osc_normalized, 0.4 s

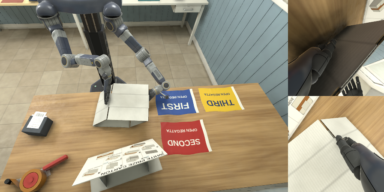R 546 232 970, 17 70 -69, 39 -69 -61, 31, tips 55 104 74, 27 144 97, 5 155 100, -17 145 97, -40 123 85. L 546 360 911, 23 -86 46, -38 36 85, 28, tips 55 -104 74, 26 -141 100, 5 -153 102, -17 -145 97, -40 -124 84. Base. Camera 1059 351 1745, -54 6 -84, 6 100 3

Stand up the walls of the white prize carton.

[0.004, 0.122, 0.220, 0.168, 0.000, -0.003, 0.38, 0.000, 0.000, 0.000, 0.000, 0.000, 0.000, -0.003, -0.001, 0.006, 0.000, 0.000, 0.000, 0.000, 0.000, 0.000, 0.000, 0.000, 0.000, 0.000, 0.000, 0.000, 0.44, 0.000, 0.000, 0.000, 0.001, 0.012, 0.014, 0.000, 0.000, 0.000, -0.004, 0.000, -0.008, 0.000, 0.000, 0.000, 0.000, 0.000, 0.000]
